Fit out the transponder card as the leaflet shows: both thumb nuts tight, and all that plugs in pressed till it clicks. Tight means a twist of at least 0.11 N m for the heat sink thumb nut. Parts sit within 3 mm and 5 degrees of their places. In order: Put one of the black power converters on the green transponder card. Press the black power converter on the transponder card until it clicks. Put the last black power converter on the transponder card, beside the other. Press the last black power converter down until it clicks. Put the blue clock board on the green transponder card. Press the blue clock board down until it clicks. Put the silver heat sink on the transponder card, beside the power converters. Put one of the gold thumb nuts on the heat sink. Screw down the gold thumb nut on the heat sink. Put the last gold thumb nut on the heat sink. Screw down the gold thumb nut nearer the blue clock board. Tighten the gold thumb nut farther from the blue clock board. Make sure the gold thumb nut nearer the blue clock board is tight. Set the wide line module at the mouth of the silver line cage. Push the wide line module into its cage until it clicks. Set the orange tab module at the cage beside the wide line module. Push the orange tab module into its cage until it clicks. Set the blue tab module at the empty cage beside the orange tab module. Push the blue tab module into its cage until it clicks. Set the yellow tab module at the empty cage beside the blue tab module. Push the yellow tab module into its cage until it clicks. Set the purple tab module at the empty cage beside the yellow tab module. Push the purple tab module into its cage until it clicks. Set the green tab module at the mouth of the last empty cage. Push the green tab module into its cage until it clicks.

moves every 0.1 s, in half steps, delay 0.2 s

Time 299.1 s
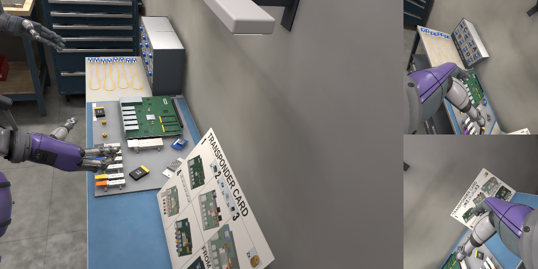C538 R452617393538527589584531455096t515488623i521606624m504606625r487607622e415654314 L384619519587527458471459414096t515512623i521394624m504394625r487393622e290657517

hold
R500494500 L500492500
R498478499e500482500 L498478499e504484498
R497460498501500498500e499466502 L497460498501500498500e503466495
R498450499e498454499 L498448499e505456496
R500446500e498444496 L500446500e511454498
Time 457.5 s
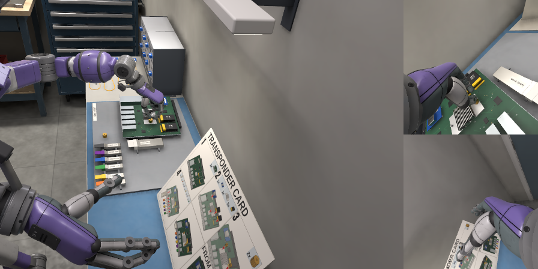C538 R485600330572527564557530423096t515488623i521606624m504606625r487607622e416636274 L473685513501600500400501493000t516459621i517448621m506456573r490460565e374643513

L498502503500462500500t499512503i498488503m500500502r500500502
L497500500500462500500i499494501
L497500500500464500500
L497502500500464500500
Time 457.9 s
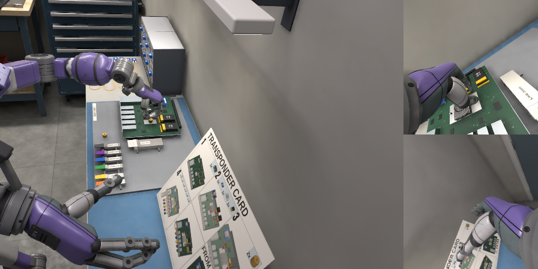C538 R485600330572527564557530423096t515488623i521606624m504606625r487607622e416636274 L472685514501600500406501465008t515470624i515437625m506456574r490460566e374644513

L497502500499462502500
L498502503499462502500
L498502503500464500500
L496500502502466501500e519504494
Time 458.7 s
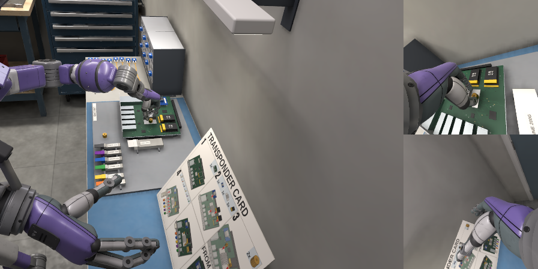C538 R485600330572527564557530423096t515488623i521606624m504606625r487607622e416636274 L471686514500600500437500422009t515470624i515436625m506456574r490460566e382648510

L498500499500478500500
L500502500500482500500
L500504500500486500500
L500510500500490500500
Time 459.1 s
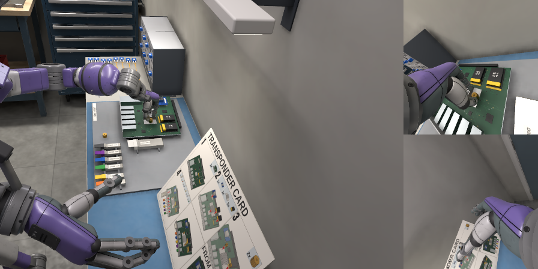C538 R485600330572527564557530423096t515488623i521606624m504606625r487607622e416636274 L471686515501600500451500413009t515470624i515436625m506456574r490460566e385650509

L499516502
L500516500
L500512500
hold
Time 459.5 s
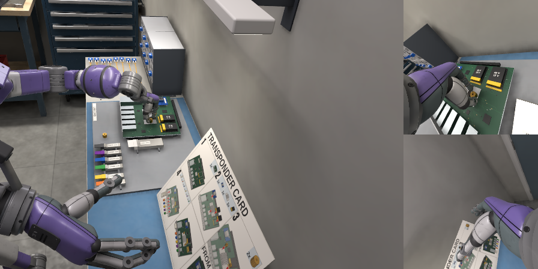C538 R485600330572527564557530423096t515488623i521606624m504606625r487607622e416636274 L471689515501600500455500411009t515470624i515436625m506456574r490460566e386651508

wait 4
Li500501500
L500500500500502500500t501484496i502515495m500500499r500500499
L498500499500504500500t500498500i500502500m500500501r499500500
L498500499500510500500t501488496i502511496m500500499r500500499
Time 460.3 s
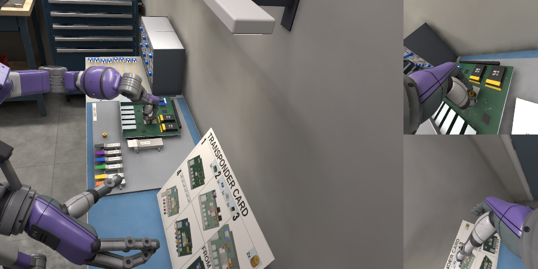C538 R485600330572527564557530423096t515488623i521606624m504606625r487607622e416636274 L471689515501600500455500411008t515470624i515437625m506456574r490460566e385651508

L500500500499544502500t504468484i507532483m500500497r500499498
L500500500499582502500t508452468i512547464r500500497e444468527
L500500500500602500500t508453468m500500497r500500497
L500498500501604498500t507454469i511545466m500500497r500500497
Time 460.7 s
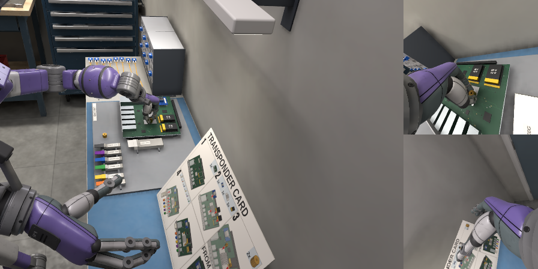C538 R485600330572527564557530424096t515488623i521606624m504606625r487607622e416637274 L471690515499600500435499424001t516465623i516441624m506456572r490459564e379648511

L503498500500600497500t506458473i511544469m500500497r500500497e472472512
L504498501498596499500t505461477i510544471m500500497r500500497
L504498501498594499500t505464479i509541475m500500497r500499497
L503498500498590499500t504467482i508538479m500500497r500499497
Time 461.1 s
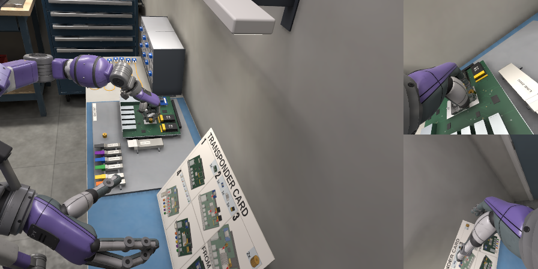C538 R484599330572526564557530424096t515488623i521606624m504606625r487607622e416636274 L470690514499600501401499489000t516462622i516440624m507456569r490459560e373642514

L504498498498578499500t504471485i507534482m500500497
L502498497498548499500t503473487i506532484m500500497r500499498
L502498497t503475489i505528487m500499498
Lt503479492i504523491m500499498r500499499
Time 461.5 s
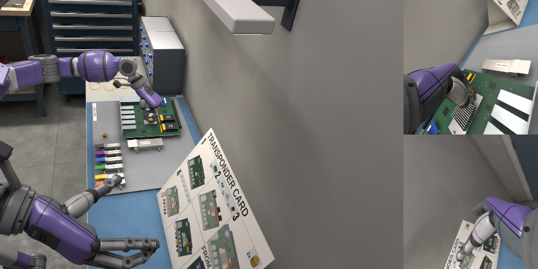C538 R485600330572527564557530423096t515488623i521606624m504606625r487607622e416636274 L471690515500600500412500547001t515464623i516441624m507456565r490459557e380644512

Lt503482494i503519493r500499499
Lt503486495i502515494
Lt503490497i501510496
Lt501495499i499505499
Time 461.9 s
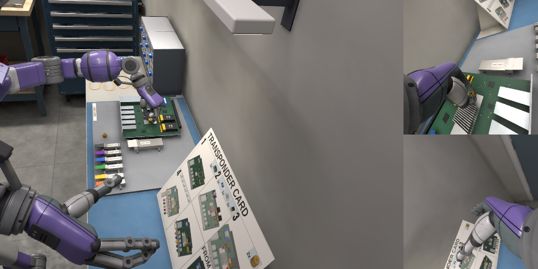C538 R485600330572527564557530423096t515488623i521606624m504606625r487607622e416636274 L471689514500600500413500549002t514466623i517442625m507455562r490457556e380645512

L500500500500498500500t500499500i500500501
L500500500500470500500t500501500i500499500
L500502500502434501500i501498499
L500502500500416500500t501501499i500498499
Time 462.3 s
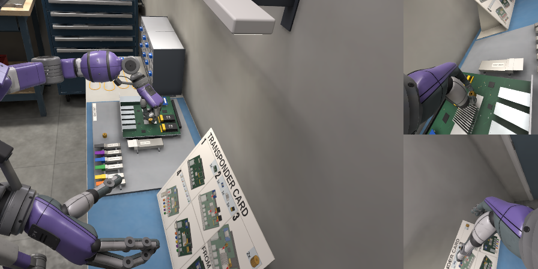C538 R485600330572527564557530423096t515488623i521606624m504606625r487607622e416636274 L471689514500600500409500541005t513468624i516440626m507455562r490457555e378644512

L500500500498412499500e473504503
L500500500498410499500t501501499e492524494
L500500500500400500500t500501500
L500498503500394500500
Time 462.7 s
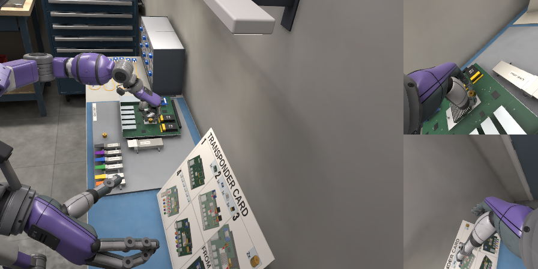C538 R485600330572527564557530423096t515488623i521606624m504606625r487607622e416636274 L471690514500600500402500478007t514469623i516438625m507455562r490457555e373645513

L500498503500392500500m500500501r500501502
L500500500502398501500
L500500500502436501500
Lm500500502r500501503
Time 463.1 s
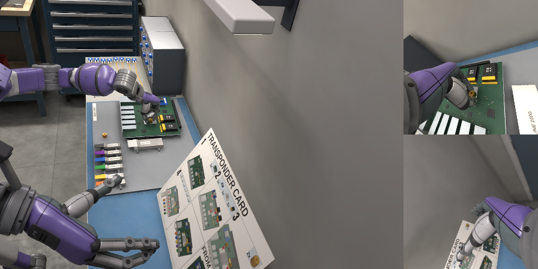C538 R485600330572527564557530423096t515488623i521606624m504606625r487607622e416636274 L471689515500600499446500416008t514470623i516438625m507455563r490458557e383652508

Li499499501r500501504
Lt501501501m500501507r500501505
Lt501500501i499500500m499501510r500501507
Lt501497501i500503500r500501505
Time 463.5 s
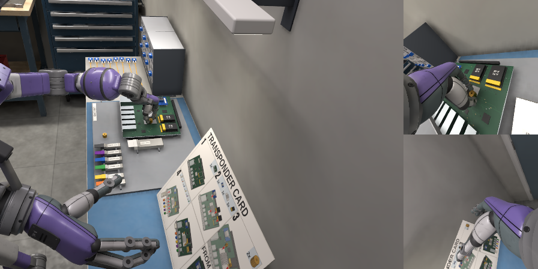C538 R485600330572527564557530423096t515488623i521606624m504606625r487607622e416636274 L471689515500600500455500411009t514470623i516437626m507456566r490459561e386653507

L500500500500502500500t501494499i501508498m500500504
Lt503475490i505526489m500500499r500500498
L500500500500510500500t501494498i501506498m501500500r500499500
L500500500500544500500t502484495i503515494m500500498r500500498
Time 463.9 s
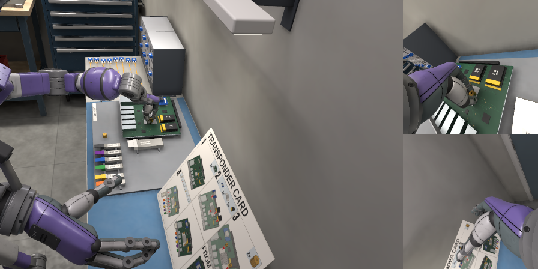C538 R485600330572527564557530423096t515488623i521606624m504606625r487607622e416636274 L471690515500600500454500411002t515466624i516441625m506456574r490460565e386653507

L500500500500582500500t503473489i505526488m500500497r500500497
L500500500500602500500t504467484i506531483r500500497
L501500498500606500500t503470486i505530485m500500497r500500497
L501500498498602499500t503473488i505527487m500500497r500500497e471464516
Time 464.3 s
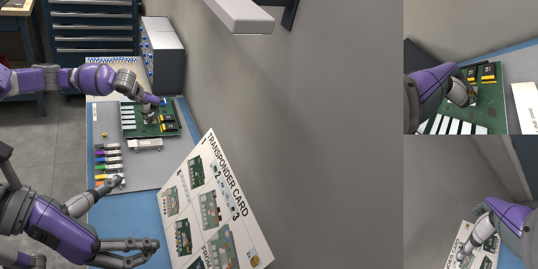C538 R485600330572526564557530424096t515488623i521606624m504606625r487607622e416636274 L471690515499600500416500445001t516465623i516442625m506456571r490460562e376649511

L501500498498596499500t503478491i504523490m500500497
L500500500498590499500t503482494i503518493m500500497r500499497
L500500500498592499500t501487496i502513496m500500497r500499497
L501500498500580500500t500493498i501508498m500500497
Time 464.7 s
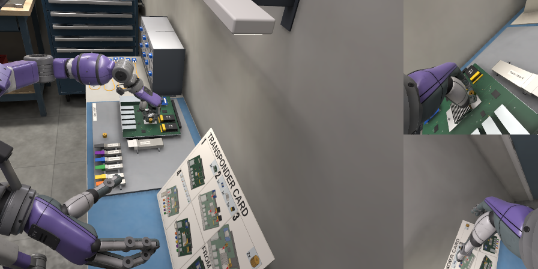C538 R485600330572527564557530423096t515488623i521606624m504606625r487607622e416636274 L471690515500600500401500514001t516465624i516441625m507456567r490459559e374645513

L501500496500546500500t500495499i500506498m500500497r500499498
L500500497t500496499i501504499m500499498
Lt500497499i500502499m500499500r500499501
Li500502499m500500502r500500503
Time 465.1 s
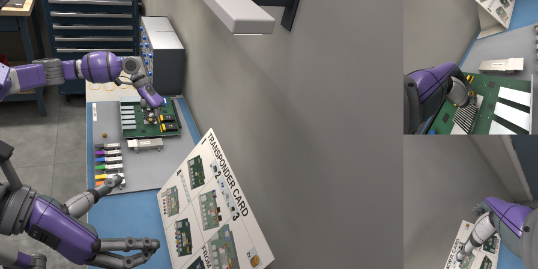C538 R485600330572527564557530423096t515488623i521606624m504606625r487607622e416636274 L471689514500600500413500550004t515467624i516441625m507456564r490458556e381646511

Lt500498500i500501500r500500501
L500500500500498500500t500499500i500501500m500500499r500500499
L500500500500482500500t500501500i501500500r500500498
L499502502500448500500t500501500i500499500
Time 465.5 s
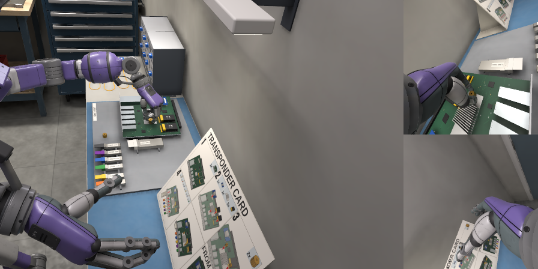C538 R485600330572527564557530423096t515488623i521606624m504606625r487607622e416636274 L471689514500600500413500549005t515468624i516440625m507456565r490458558e381646511

L499502502500420500500t501502500i500498500
L500500500500412500500t500502500i499498500
L501498498500412500500e486520495
L500500500500404500500t500501500i500499500
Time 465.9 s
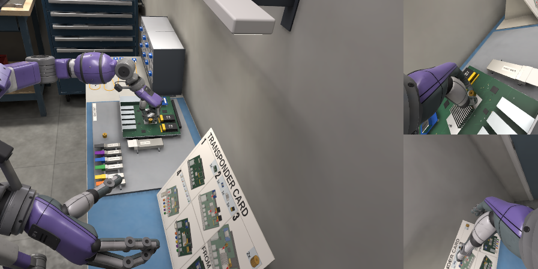C538 R485600330572527564557530423096t515488623i521606624m504606625r487607622e416636274 L471690514499600500400499502008t515470624i516438626m507455564r490458556e373645513

L500502503500394500500m500500502r500501502
L500498503501392498500i500499500m500501505r500501504
L500498500501392498500m500500504r500501505
L500500500500418500500m499499504r500501506
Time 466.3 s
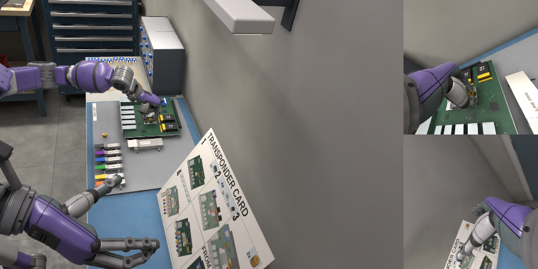C538 R485600330572527564557530423096t515488623i521606624m504606625r487607622e416636274 L471690515500600500426500433009t515470624i516437626m507456566r490459558e378652510

L500500500502462501500m499499504r500501505e534506487
hold
Lm500500502r500500502
L500502500499500502500m500500502
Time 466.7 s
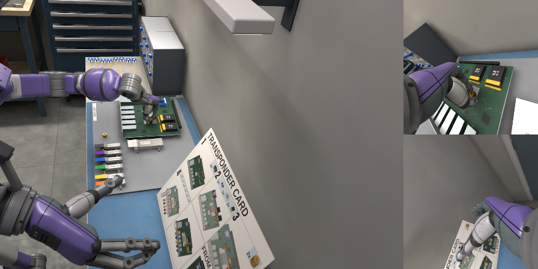C538 R485600330572527564557530423096t515488623i521606624m504606625r487607622e416636274 L471689515501600501455501411010t515470624i516436626m506455571r490460565e386654506

Lr500500501
L501500498t500496500i500503500m500501503
L501500498500502500500t501491498i501509498m500501501
L501500498500504500500t503472489i505527488m500501499r500500498
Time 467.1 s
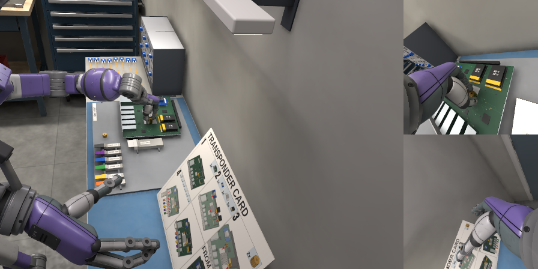C538 R485600330572527564557530423096t515488623i521606624m504606625r487607622e416636274 L471690515500600500455500411009t515470624i516437626m506456573r490460566e386655506

Lt501492498i501507498m500501500r500500499
L500500500500512500500t501485495i502514495m500500498r500500497
L500500500500548500500t503475490i505523490m500500497r500500497
L500500500500584500500t503473488i505526488
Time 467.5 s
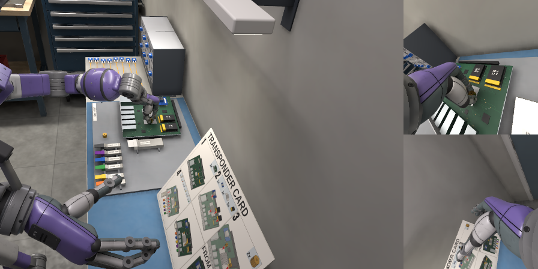C538 R485600330572527564557530423096t515488623i521606624m504606625r487607622e416636274 L471690514500600500451500413002t515466624i516441625m506457573r490460564e385654507

L500500500500602500500t503477491i504522491m500500497r500500497
L500500500498606499500t502481493i503518493m500500497r500500497
L500500500498602499500t501485495i502514495m500500497e474466516
L500500500498598499500t501491497i500509497m500500497r500499497
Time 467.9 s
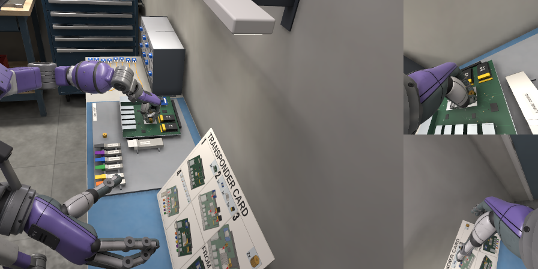C538 R485600330572526564557530424096t515488623i521606624m504606625r487607622e416636274 L471690514499600500406500465001t515465624i517441625m506456569r490460560e374648512

L500500500500594500500t501494498i501506498m500500497
L500500500500594500500t501496499i501504499m500500497
L501500498498576499500t500497499i500503499m500499498r500499500
L501500498498538499500t500495499i501505498m500499500
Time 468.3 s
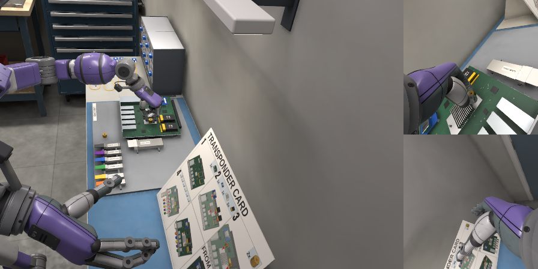C538 R485600330572527564557530423096t515488623i521606624m504606625r487607622e416636274 L471690514499600500406499535003t516466624i516440625m506456565r490459557e377647512

Lt499493498i501506498
Lt499490497i501508497m500500499
Lt500484495i502514495m500500499r500499499
Lt500492498i501507498
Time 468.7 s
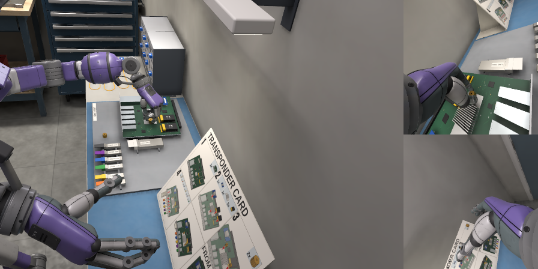C538 R485600330572527564557530423096t515488623i521606624m504606625r487607622e416636274 L471690514500600500413500550004t516467624i516441625m506455565r490458558e381647511

L500500500500498500500t501500500i500499500m500500501r500501500
L500500500500476500500t501502500i500498500r500501501
L500500500502440501500i500498500
L500500500502418501500t500501500
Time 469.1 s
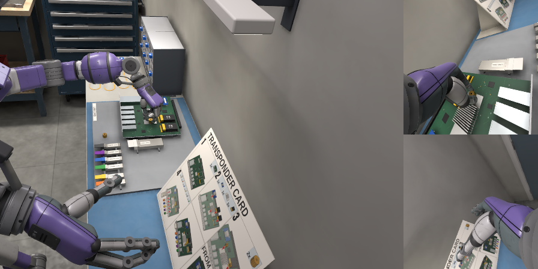C538 R485600330572527564557530423096t515488623i521606624m504606625r487607622e416636274 L471690514500600500410500543005t516468624i516440625m506455565r490458557e379647511

L500500500500408500500e470514501
L500500500498402499500e489532492
L500500500500398497500
L502500501501394498500
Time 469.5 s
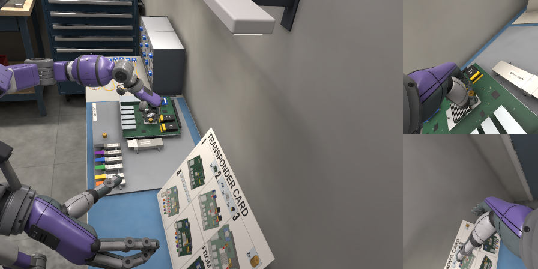C538 R485600330572527564557530423096t515488623i521606624m504606625r487607622e416636274 L471690514499600500402499478007t516469624i516438625m506455565r490458558e373649512

L500500503500392500500
L500500503500398500500e571524469
L500500500502436501500
L500498500502476501500m500500501r500500501
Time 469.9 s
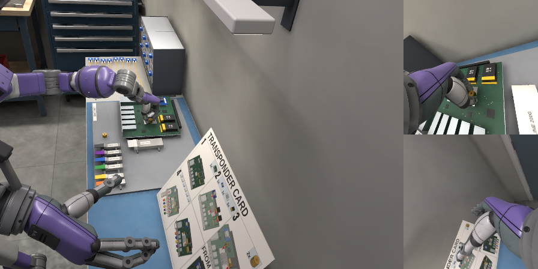C538 R485600330572527564557530423096t515488623i521606624m504606625r487607622e416636274 L471690515501600499446500416007t516469624i516439625m506455565r490458558e383656507

Lt500501500i500499500m500500502r500501504
hold
Lt499501500i499498500m500500502r500501505
Lm500502505r500501504
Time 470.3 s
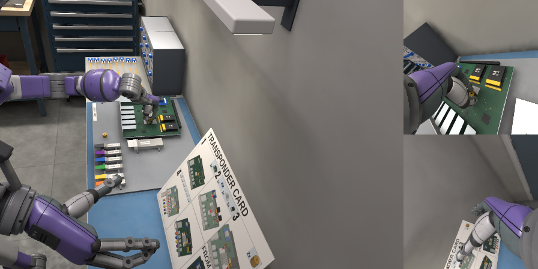C538 R485600330572527564557530423096t515488623i521606624m504606625r487607622e416636274 L471690515501600500455500411008t516470624i516438625m506455566r490459561e386656506

hold
Lm500499504r500500502
Lt500497500i500501500m500499504
L500500500500502500500t501494499i501504499
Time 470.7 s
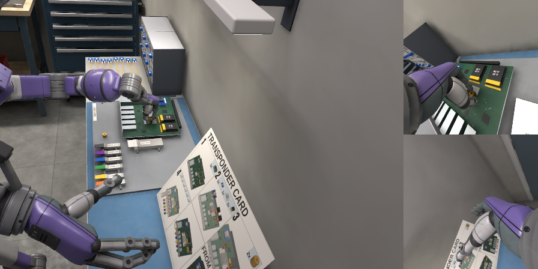C538 R485600330572527564557530423096t515488623i521606624m504606625r487607622e416636274 L471690515500600500455500411008t515470624i515436625m507457571r490460565e386656506

Lt502475491i504523491m500501500r500500498
L500500500500504500500t500501500i500502500m500500501r500500501
L500500500500510500500t502481493i503516494m500500499r500500499
L500500500500544500500t505461478i507535479m500500497r500499498
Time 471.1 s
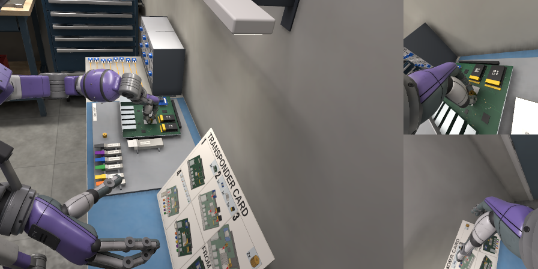C538 R485600330572527564557530423096t515488623i521606624m504606625r487607622e416636274 L471690514500600500453500411002t515466624i516441624m507457573r490460565e386656506

L500502500499582502500t509448463i512546464r500500497
L500500500500600500500t508452467i510543468m500500497r500500497
L500500500500606500500t508454470i510542470m500500497r500500497
L502500501498604499500t507459474i509541474m500500497e470464518
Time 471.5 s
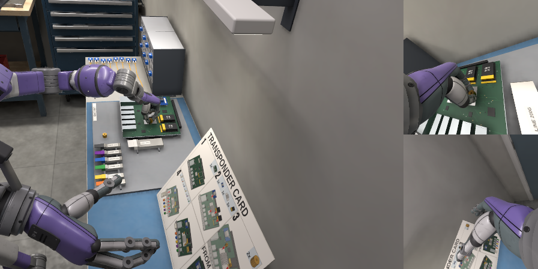C538 R485600330572526564557530424096t515488623i521606624m504606625r487607622e416636274 L471690514499600500416499445000t515463623i516440624m507456570r490460562e376652510

L504500501498598499500t505463479i508538478m500500497r500500497
L504500501498594499500t505466482i507535481m500500497r500499497
L503500500498596499500t504470485i506531485m500500497
L504498498498576499500t503474488i505527488m500500497r500499498
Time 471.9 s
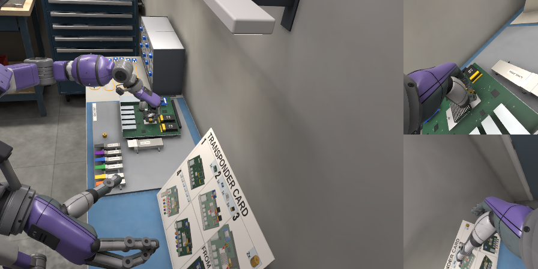C538 R484600330572526564557530424096t515488623i521606624m504606625r487607622e416636274 L470690514499600500401499517000t516463623i516440624m507456567r490459559e375647512

L502498497498540499500t503477490i504523490r500499498
L502500497t502481493i503517493m500499498
Lt501485495i502513496r500499499
Lt501487496i502511497
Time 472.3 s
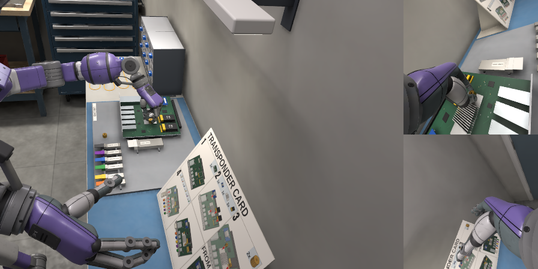C538 R485600330572527564557530423096t515488623i521606624m504606625r487607622e416636274 L471690514500600500413500549001t516465624i516441624m507456564r490458556e381648511

Lt501492498i501506498
L501500498500498500500t500499499i500501499m500501501
L500502500500480500500t500500499i500499500
L500502500500444500500t500500499i500498500
L500500500500416500500t501500500i500498500
